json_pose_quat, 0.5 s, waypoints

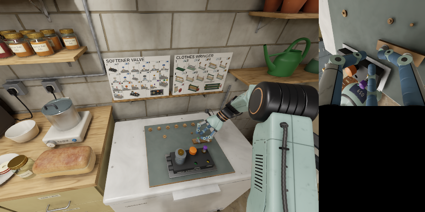R 492 -119 98, 0 58 -82, -37 -76 -54, 27, tips 0 -21 146, 19 11 147, -19 11 147. Base. Camera 56 197 704, 77 -12 -63, -15 -99 0
{"arm": {"position": [0.492, -0.119, 0.098], "rotation": [0.297, -0.937, 0.177, 0.056], "gripper": 0.027, "thumb": [0.000, -0.021, 0.146], "index": [0.019, 0.011, 0.147], "middle": [-0.019, 0.011, 0.147]}, "base": [0.000, 0.000, 0.000]}

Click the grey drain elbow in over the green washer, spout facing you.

{"arm": {"position": [0.496, -0.117, 0.102], "rotation": [0.143, -0.885, 0.438, 0.070], "thumb": [0.000, -0.022, 0.146]}}
